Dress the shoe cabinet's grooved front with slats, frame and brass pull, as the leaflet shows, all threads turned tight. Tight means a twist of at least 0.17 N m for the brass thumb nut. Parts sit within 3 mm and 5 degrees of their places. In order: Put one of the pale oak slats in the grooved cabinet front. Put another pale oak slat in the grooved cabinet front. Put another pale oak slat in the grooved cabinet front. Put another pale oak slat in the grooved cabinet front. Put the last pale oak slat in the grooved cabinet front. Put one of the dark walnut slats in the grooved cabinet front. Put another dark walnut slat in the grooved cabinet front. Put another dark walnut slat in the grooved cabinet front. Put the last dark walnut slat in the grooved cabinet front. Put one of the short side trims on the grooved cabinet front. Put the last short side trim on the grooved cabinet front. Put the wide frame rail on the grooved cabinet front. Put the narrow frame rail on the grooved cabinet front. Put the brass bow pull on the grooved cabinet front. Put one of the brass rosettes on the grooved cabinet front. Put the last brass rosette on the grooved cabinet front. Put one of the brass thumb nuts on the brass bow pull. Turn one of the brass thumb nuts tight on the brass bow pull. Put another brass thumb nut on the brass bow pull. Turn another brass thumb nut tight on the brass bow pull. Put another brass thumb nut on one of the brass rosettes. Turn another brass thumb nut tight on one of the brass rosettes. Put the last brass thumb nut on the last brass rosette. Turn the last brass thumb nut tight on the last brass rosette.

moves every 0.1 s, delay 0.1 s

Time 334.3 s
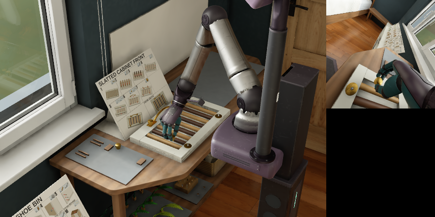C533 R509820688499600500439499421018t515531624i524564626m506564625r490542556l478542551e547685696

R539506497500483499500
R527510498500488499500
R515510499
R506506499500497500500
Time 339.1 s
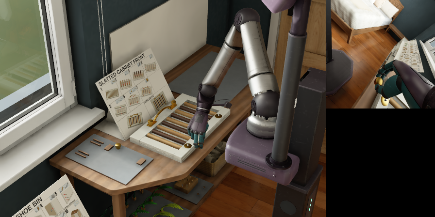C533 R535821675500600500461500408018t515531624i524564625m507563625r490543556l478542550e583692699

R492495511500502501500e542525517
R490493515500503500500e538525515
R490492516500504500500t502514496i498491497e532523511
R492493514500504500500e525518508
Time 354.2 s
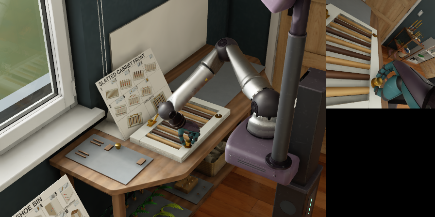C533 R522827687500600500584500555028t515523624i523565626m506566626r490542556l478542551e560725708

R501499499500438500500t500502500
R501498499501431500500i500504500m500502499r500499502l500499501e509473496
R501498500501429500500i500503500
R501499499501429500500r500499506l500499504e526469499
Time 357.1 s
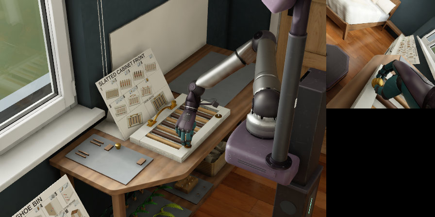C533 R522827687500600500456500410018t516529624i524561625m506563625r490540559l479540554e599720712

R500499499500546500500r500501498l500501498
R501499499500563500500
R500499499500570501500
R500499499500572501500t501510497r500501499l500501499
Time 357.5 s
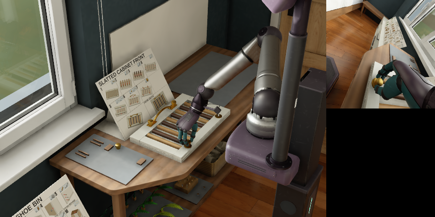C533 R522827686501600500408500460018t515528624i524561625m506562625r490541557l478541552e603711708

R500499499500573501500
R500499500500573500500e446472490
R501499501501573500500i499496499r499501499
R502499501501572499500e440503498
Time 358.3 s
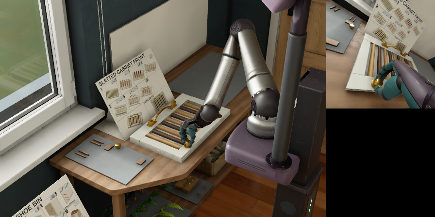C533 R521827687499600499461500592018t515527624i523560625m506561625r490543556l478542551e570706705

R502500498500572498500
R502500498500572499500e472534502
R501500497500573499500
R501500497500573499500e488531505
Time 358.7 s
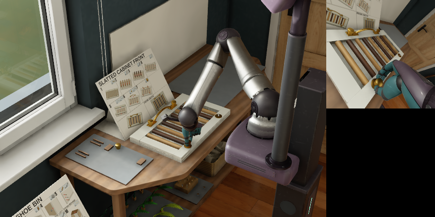C533 R522827687499600501552500586018t515527624i523560625m506562625r490543556l478542551e560717706

R501499497499568499500t501509498i500497499m500497499
R501499497499548499500t501503500i500499500m500499500
Rt500498500i500501500m500501500
R500500498500507500500t500496500i499503500m500503500
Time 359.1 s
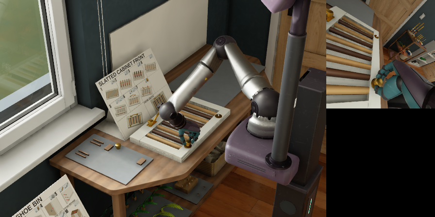C533 R522827687500600500587500549020t516527624i524562626m507563625r490543556l478542551e559723707

R500500499500496500500
R500500500500475501500e499494498
R501500500500454500500t500501500
R501500499500437500500e505478497
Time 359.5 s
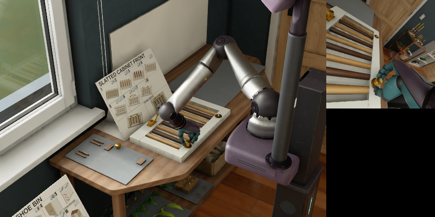C533 R522827687500600500575500566026t515524624i523564625m507565625r490543556l478542551e559722707

R501499499500431500500
R501499499500429500500i500501500m500501500r500500501
R501498499500428500500e526469498
R501499499500428500500i500503500m500502500r500499502l500499501
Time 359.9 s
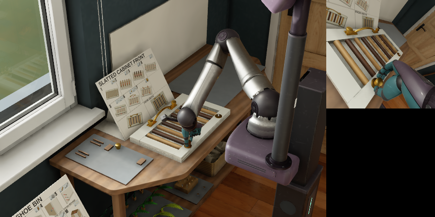C533 R522827687500600500504500600025t515526624i523565625m507566625r490542557l478542551e563712705

R501499499500428500500i500503500m500502500r500500503e543470500
R501499499500429501500r500499504l501498505
R501499498500429501500m500501500l501499504e555475499
R502499498500428501500i501501500
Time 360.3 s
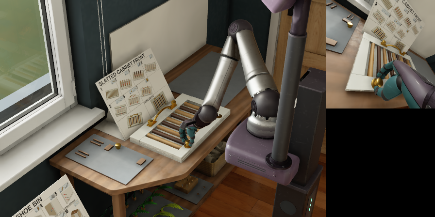C533 R521827687500600500422500563028t515525624i523568625m507568625r490541561l478540555e577702705

R502499499500428500500r500500502l500500502
R503499500500428500500t499500501r500500502
R504500501500428500500r500500502l500500502
R505500502500429500500r500500502e558542514
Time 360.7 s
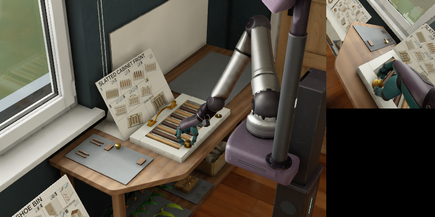C533 R521827685500600500400500495029t515524625i524568625m507568625r490541563l478539557e595702706

R505500504500429500500i500495500m500495500r500499503l501500503e540550516
R503499504500429500500
R501499503499432500500i500495500m500495500
R500499502499451500500i500495500m500495500
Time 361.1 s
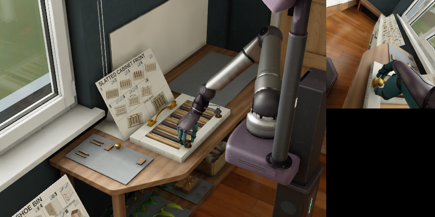C533 R522827686500600501435501424024t515525625i524564625m507564626r490540566l479539560e603717711

R500499501499472500500i500495500m500499500
R501499500499489500500i500494500
R501499500500500500500t501506499i499498499m500497499l500500499
R501499500500522500500t501511498i498496498m499495498r500500498l500500498
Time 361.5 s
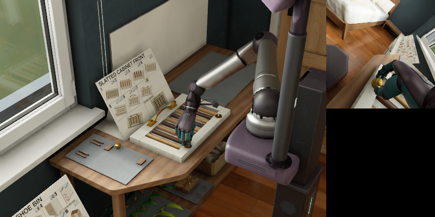C533 R522827687500600500456500410021t515526625i525561626m507563626r490540566l479539560e600721712

R500499500500545500500t501514496i498495497m499493497r500500497l500500497
R500499499500563500500i499493498m499493497l501500497
R500499499500570500500t501513497i499492498m500492497r500500497
R500499499500572500500t501512497r500500497l501501498
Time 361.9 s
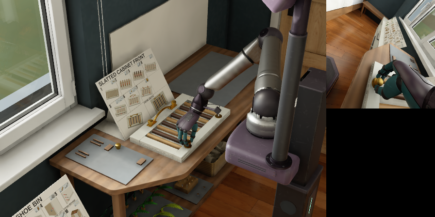C533 R522827686501600500413500451018t515529624i524561625m506562625r490540563l479539557e604712709

R500499499500573501500l501500498e452455485
R500498500500573501500t502514497i499494498r500500497l500500498
R501499501501573500500e436484491
R501499501501573499500t503515496i499496498r500501497l500500498
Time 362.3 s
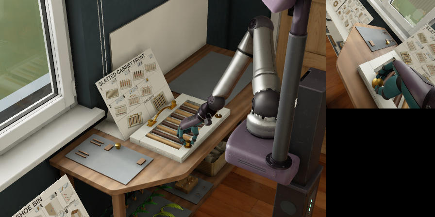C533 R521827687499600498409500542018t513527625i524559625m506561625r490540559l479540554e587700705

R502499500501573498500e437512497
R503499500501572498500
R503499499501572498500t503515496r500501498l500501498e448526499
R502499499501572498500
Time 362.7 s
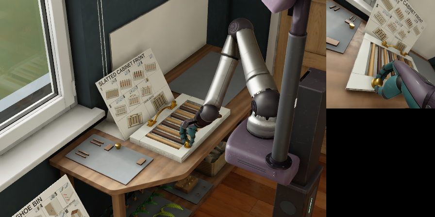C533 R521827687499600499460501592018t514528625i524560625m506561625r490541557l479540552e569705704

R502499498501573498500e462531500
R501499498500573499500r500502499l500501499
R501499498500573499500e482530504
R501500498500572499500
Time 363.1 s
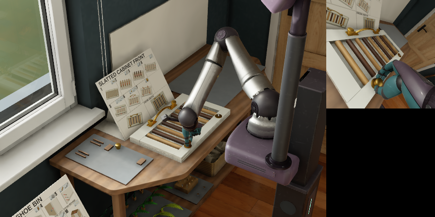C533 R522827687499600500542500591018t515528625i524560625m506561625r490543556l478541551e558714704

R500500497499568499500
R500499497499549500500e501520506
R500499498499527500500
R500499498
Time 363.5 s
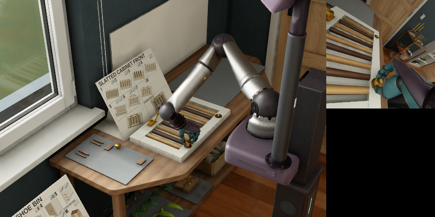C533 R522827687500600500587500549018t515528624i524561625m506561625r490543556l478542551e558721706

Rt501510497i499496499m500495498
Rt500511497i499495499
Rt500512497i499494499m500494498
Rt500506499i499497499m500497499
Rt500500501i500500499m500499500
R500499499500498500500t500498500i500502500m500502500
Rt500496500i500504500m500504500
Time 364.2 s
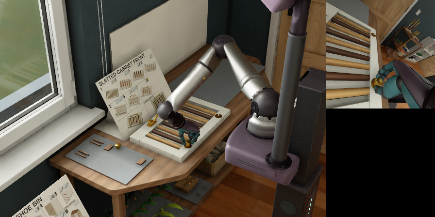C533 R522827687500600500588500547020t515527625i524562625m507562626r490543556l478542551e558722706

R500500499500485501500t500496499i500504500m500504499
R500500500500464501500
R501500500500444500500t500499500i500503500m500503500r500498502l500499502
R501499499500433500500t500501500r500499504l500499503e505476494
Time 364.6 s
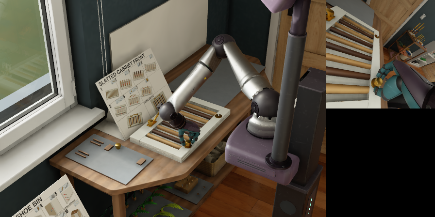C533 R522827687500600500575500567028t515523624i524566625m507566625r490543556l478542551e557718705

R500499499500430500500i499502500r500498507l501498506
R500499499500429500500l500500504
R501499499500429500500l500500502e528471499
R501499498500428500500r500500502l500500502
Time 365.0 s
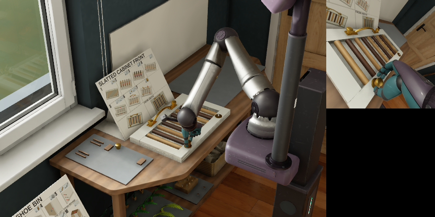C533 R521827687500600500504500600029t515524624i524568625m507568626r490541562l478540556e562709704

R501499498500428501500r500500502e547474502
R501499498500428501500
R502499499500429501500r500500502l500500502e559482502
R502499499500429501500
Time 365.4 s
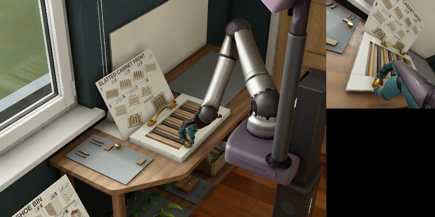C533 R521827687500600500429500570029t515524624i523569625m507568626r490541564l478540558e577700704

R503499499500428500500r500499501l501500501
R504500500500428500500l501499501
R505500502500428500500
R505500504500429500500t499501500e558554517
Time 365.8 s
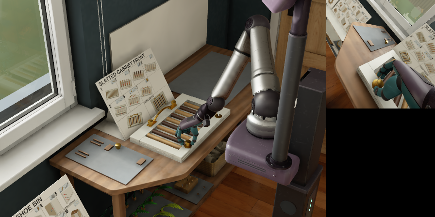C533 R521827685500600500400500495029t515524624i523569625m507568626r490540566l479539559e597704706

R504500505500429500500t499500500i500496500m500494500e534557517
R501499504500429500500
R500499502499441501500i500495500m500494500
R500498501499462500500i500495500m500499499
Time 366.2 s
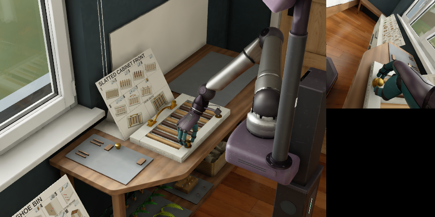C533 R522827686500600501436501423025t515525624i523565625m507564626r490540566l479539560e604720712

R500499500499482500500i500495500
Ri500495500
R500499500500510500500t501504499i500499499m500497499
R500499500500534500500t501509499i499497499m499495499r500501498l500501498
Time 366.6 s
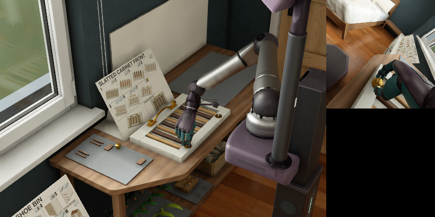C533 R522827687500600500454500411023t515525624i524562626m507564625r490540566l479539560e602723712

R501499500500555500500t501513497i499495498m499493498r500500497l501500497
R501499499500568500500m499493498
R500499499500572500500t501511497i499493498m500492498r500500497l501500497
R500499499500573501500r500500497
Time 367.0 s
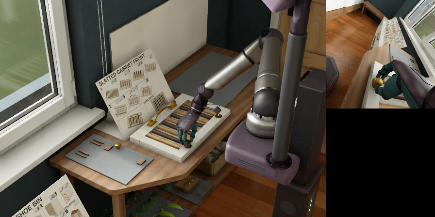C533 R522827687501600500413501450018t514529624i524561625m506562625r491540563l479539557e603710708

R500499499500573501500l500500498e437456483
R501499500500574501500t503513497i499496499r499500497l500500498
R502499500501574500500e430490490
R502499500501574499500t505514497r500501497l500501498
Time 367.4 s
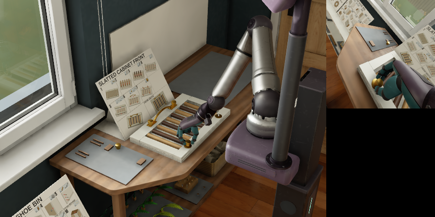C533 R521827687499600498405500532018t513527624i523559625m506560625r490540560l479539554e583699704

R503500500501573498500e436513494
R503500499501573498500
R503500498501572498500r499501499l500501498e450525496
R502499498501573498500
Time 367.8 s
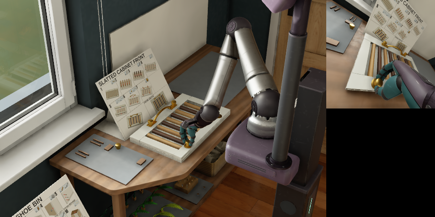C533 R521827687499600499470500595018t515527624i523560625m506560625r490541557l479540552e564704702

R502500498500573498500e469529501
R501500497500573499500r500501499l500501499
R501500497500573499500e486530506
R500500497500573499500
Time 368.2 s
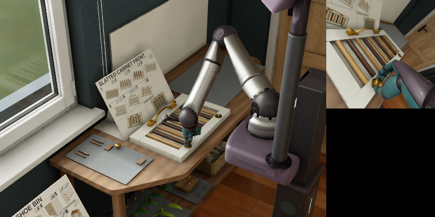C533 R522827687499600500541500591018t515528624i523560625m506561626r490542557l478542551e556713703

R500500497499560499500t501506498i500497499m500497498
R500500498499538500500t500499500i500499500m500499500r500499501l500499500
R500500498499516500500t500497500i500502500m500502500
R500499498500503500500t500495500i499504500m500503500
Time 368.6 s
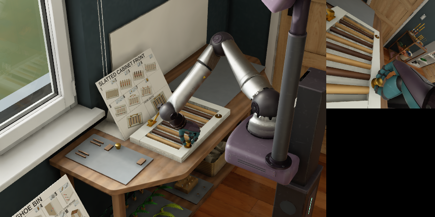C533 R522827687500600500587500549021t515526624i524562626m506562626r490541557l478541551e556718705

R500500499500487500500t500495500i499504500m500504500
R500500500500465500500t500498500e498490496
R501499500500445500500
R501499499500433500500t500502500i500503499m500503499r500500502l501500501e505477494
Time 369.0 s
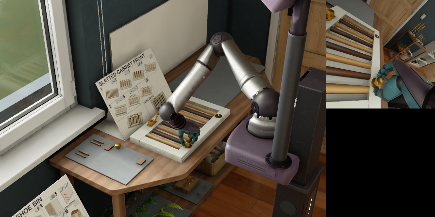C533 R522827687500600500568500573028t515523624i523566626m506566626r490541557l478541551e555715703

R501499499500429500500r500499506l501499505
R501499499500429500500i501502500e519474497
R501499499500429501500r500500503l500499503
R501499499500429501500r500500502l500499504e536474501
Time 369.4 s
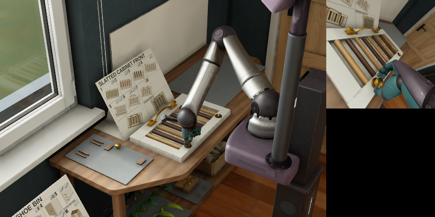C533 R522827687501600500504500600029t515524624i524568625m506569625r490540562l479540555e560707702

R501499498500428501500r500500502l500499504
R501499498500428501500e552479504
R502499498500428501500r500500502
R503499499500428501500r500500502e565493507
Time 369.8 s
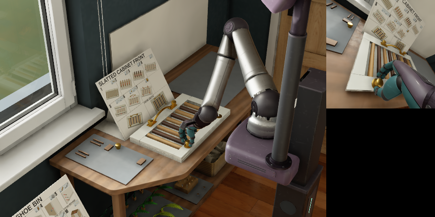C533 R521827686500600500422500563029t515524624i524568625m506569625r490540565l478539559e575699703

R503499499500428500500
R504500500500428500500
R504500502500429500500e578546517
R505500505501429500500t500501500
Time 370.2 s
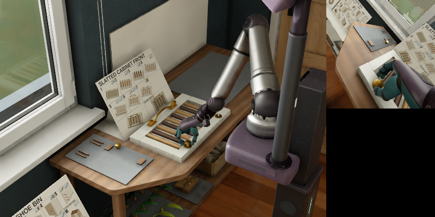C533 R521827685500600499400500495029t515524624i524568625m506569625r490540566l478539559e597704706

R504499505500429501500t500499500i500495500m500496500
R502499504500429501500
R501499503499441501500i500495500m500496500
R500499502499462500500i500494500m500496500
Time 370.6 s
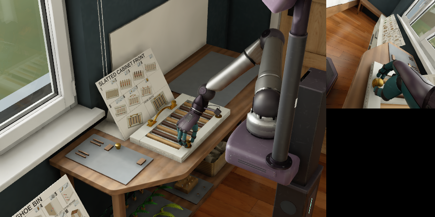C533 R522827687500600501442501418026t515524624i524564625m506565625r490540566l478539559e605723712

R500498500499482500500i500495500m500496500
Ri500499499m500495500
R501499500500498500500t500504500i499497499m500499500
Rt500508499i499496499m500498499r500501498l501501498
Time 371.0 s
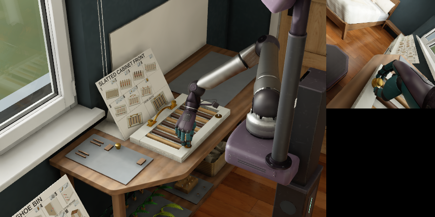C533 R522827687500600500456500410023t515524624i524562625m506563626r490540566l478539559e603725713

Rt501512497i498493498m500496497r500500497
Rt501511497r500500497l501501497
Rt501511497i499491497m499493497r500500497
R500499500r500500497l500500498
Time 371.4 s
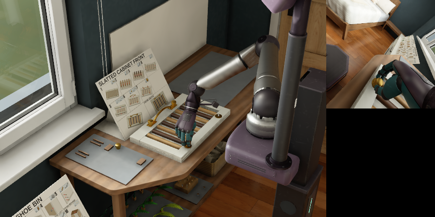C533 R522827687500600500457500410018t515529623i524561625m506563625r490540563l479540556e603725713

R500499500500504500500t501510498r500500497l500500498
R500499500500523500500t500509498m500494498r500500497l500500498
R500499500500545500500i498492498r500500497l500501498
R501499499500563500500
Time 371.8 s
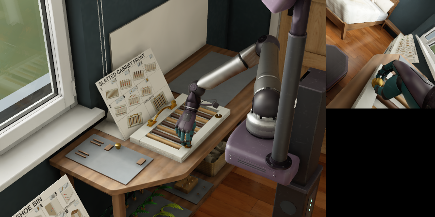C533 R522827687500600500445500416017t515529624i525560625m506562625r490540560l479540554e606722712

R500500499500571500500t501509498r500501498l500501498
R500500499500573500500
R500499499500573501500e431440480
R500499500500573501500t503510498i498494498m500496499r499501499l500501499e421456481
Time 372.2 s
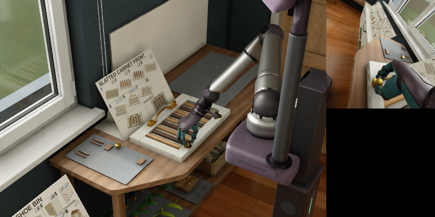C533 R521827686501600499402500480018t513527624i524559625m506561625r490541558l478541552e596703706

R501499501501573500500e421476484
R502499501501573499500t505512497i499496498m500497499r499501499
R503500501502573498500i499496499r500501499l500500499e430505489
R504500500502573498500
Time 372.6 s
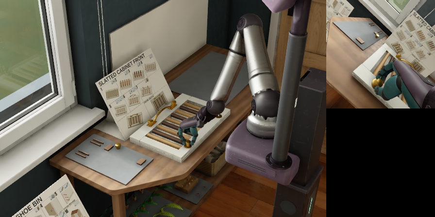C533 R521827687499600498419500559018t513526624i524558625m506560625r490542557l478542551e573698702

R503500499501573498500r500501499e446519492
R503500498501573498500
R502500498500573498500e466525498
R502500497500573499500
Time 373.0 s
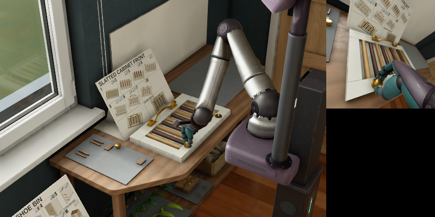C533 R521827687499600500490500600018t515527624i524559626m506561625r490543556l478542551e557704700

R502500497500573499500
R501500497500573499500e490527507
R501500497499569499500t502509498i499495498m500498499
R500500497499550499500t501503500i500498500m500499500
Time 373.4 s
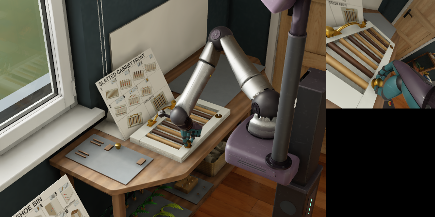C533 R522827687500600501574500567018t515528624i524560626m506561625r490543556l478542551e553713701

Rt500498500i500501500m500501500
R500499498500508500500t500496500i500503500m500503500
R500500498500496500500t500495500i499504500m500504500
R501500499500476500500t500497500
